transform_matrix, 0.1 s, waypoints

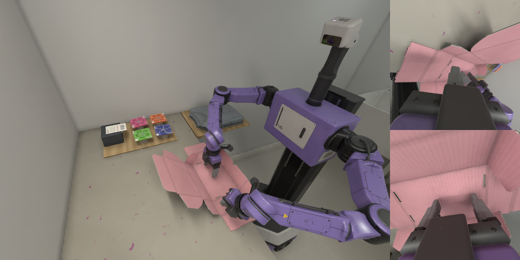R 534 -57 849, 0 0 -100, 1 -100 0, 76. L 591 162 920, 8 -61 -79, 43 -69 58, 0. Base. Camera 863 460 1562, -33 -72 -61, -92 39 3
right matrix: 1.000 0.015 0.001 0.534 0.015 -1.000 -0.003 -0.057 0.001 0.003 -1.000 0.849; gripper: 0.076
left matrix: 0.901 0.426 0.085 0.591 0.386 -0.694 -0.608 0.162 -0.200 0.580 -0.789 0.920; gripper: 0.000
base: 0.000 0.000 0.000

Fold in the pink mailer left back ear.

right matrix: 1.000 0.015 0.003 0.534 0.015 -1.000 0.007 -0.057 0.003 -0.007 -1.000 0.835
left matrix: 0.835 0.535 0.127 0.610 0.472 -0.580 -0.664 0.187 -0.282 0.614 -0.737 0.912
base: -0.001 0.000 0.000
